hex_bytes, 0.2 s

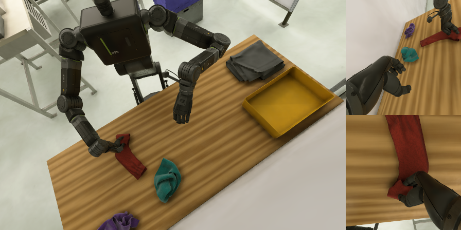R -450 951 275, 11 58 81, -8 82 -57, 8, tips 15 35 124, 21 59 126, 4 57 125, -13 59 122, -29 64 110. L -58 718 324, 0 100 0, 36 0 93, 45, tips 15 -17 125, 21 -77 125, 4 -77 125, -13 -76 121, -27 -79 109. Base. Camera 1786, -12 91 40, 99 14 0

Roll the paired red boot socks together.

8028097FC800800800D078008008008008008007FC8218087FB82D8028087F37F780080080080080080089D800800800800800800800800800800800800800800800800800800
